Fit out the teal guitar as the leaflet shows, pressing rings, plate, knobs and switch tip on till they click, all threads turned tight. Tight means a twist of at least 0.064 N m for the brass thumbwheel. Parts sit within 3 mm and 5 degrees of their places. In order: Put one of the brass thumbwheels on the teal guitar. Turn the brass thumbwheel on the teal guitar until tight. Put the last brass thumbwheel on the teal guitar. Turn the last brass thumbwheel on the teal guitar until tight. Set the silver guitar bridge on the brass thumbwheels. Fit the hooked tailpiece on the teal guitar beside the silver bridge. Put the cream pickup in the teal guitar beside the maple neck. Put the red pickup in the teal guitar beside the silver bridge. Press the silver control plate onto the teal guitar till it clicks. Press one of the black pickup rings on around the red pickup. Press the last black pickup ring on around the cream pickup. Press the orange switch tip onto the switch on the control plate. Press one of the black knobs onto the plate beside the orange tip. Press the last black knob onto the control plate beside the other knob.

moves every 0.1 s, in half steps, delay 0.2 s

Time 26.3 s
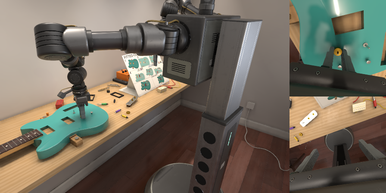C525 R529576528500600500570500572110e547486583 L426625451500600500454499589021e430526399

L501500502500492500500
L501500502500452500500
Re502500499 L501498502500406500500e499500503
L502498499500384500500
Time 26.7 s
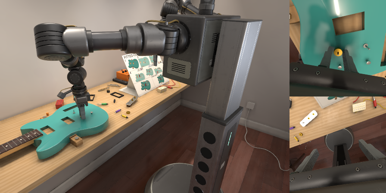C525 R529576528500600500570500572110e547486583 L426626451500600500451499587029e430526398

L502498499500380500500
L499500498500380500500
L500500500500382500500e498502501
L500500500500380500500
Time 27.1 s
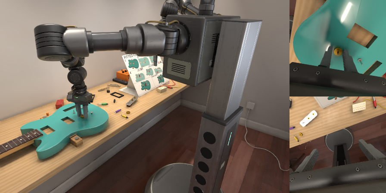C525 R529576528500600500570500572110e547486583 L426625451500600500404500528029e430527398

L501500502500380500500
L502500499500380500500
L500500500500380500500e499502503
L500500500500380500500
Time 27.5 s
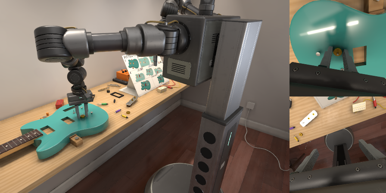C525 R529576528500600500570500572110e547486583 L426625451500600500418500443029e431528398

L501500502500380500500
L500500500500380500500
L500498500500380500500e500502500
L502500499500382500500
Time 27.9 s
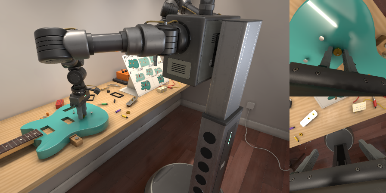C525 R529576528500600500570500572110e547486583 L426626451500600500492500400029e431529398

L500500500500382500500
L500500500500380500500e499502503
L500498500500380500500
L500498500500382500500
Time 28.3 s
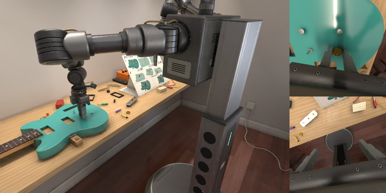C525 R529576528500600500570500572110e547486583 L426625451500600500573500431029e431530397

L502500499500380500500
L502500499500378500500e500502500
L500500500500380500500
L500500500500382500500
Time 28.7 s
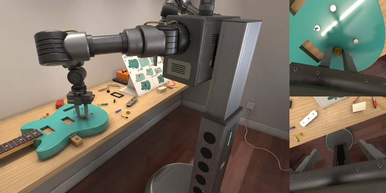C525 R529576528500600500570500572110e547486583 L426625451500600500599500513029e431530397

L500500500500390500489
L500500500500430500500
L500500500500474500500
hold
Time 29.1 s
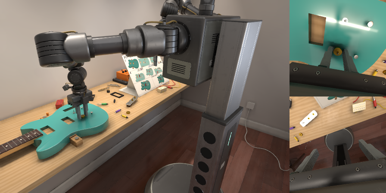C525 R529576528500600500570500572110e547486583 L426625451500600500554500584029e431531396

L500500500500508500500
L500500500500550500500e499494503
L500500500500594500500
L500500500500616500500
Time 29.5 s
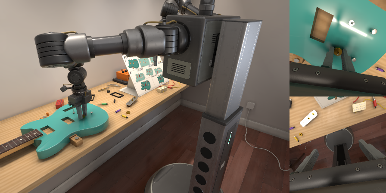C525 R529576528500600500570500572110e547486583 L426625451500600500545500589021e431532396

L500500500500618500500e499492503
L501500502500620500500
L501500502500620500500
L502500499499620498500
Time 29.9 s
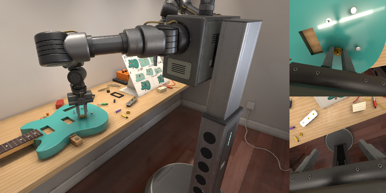C525 R529576528500600500570500572110e547486583 L426626451500600500595500531021e431530397

L502500499499620498500
L502500499500618500500e497490505
L502500499500620500500
L502500499500620500500
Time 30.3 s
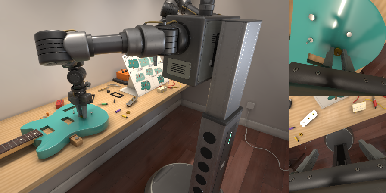C525 R529576528500600500570500572110e547486583 L426626451500600500584500446021e431530397

L502500499500620500500
L502500499500620500500
L502500499500618500500e497492505
L502500499500620500500
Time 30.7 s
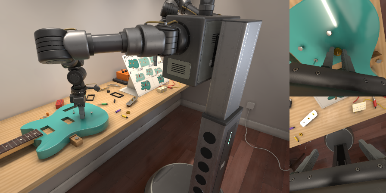C525 R529576528500600500570500572110e547486583 L426626451500600500511500401021e431529397

L502500499500620500500
L502500499500620500500
L502500499500620500500e497494505
L502500499500620500500
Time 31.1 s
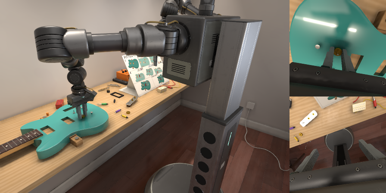C525 R529576528500600500570500572110e547486583 L426626451500600500430500429021e431528398

L502500499500620500500
L502500499500620500500
L502500499500620500500e501492504
L502500499500620500500
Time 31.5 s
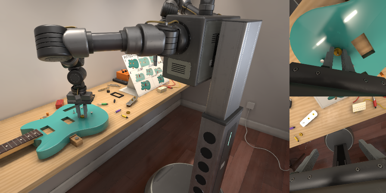C525 R529576528500600500570500572110e547486583 L426626451500600500400500510021e430527398

L502500499500610500500
L502500499500570500500
hold
L502500499500504500500
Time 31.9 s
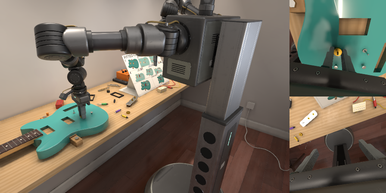C525 R529576528500600500570500572110e547486583 L426626451500600500443500582021e430526399

hold
L502500499500500500508
hold
hold
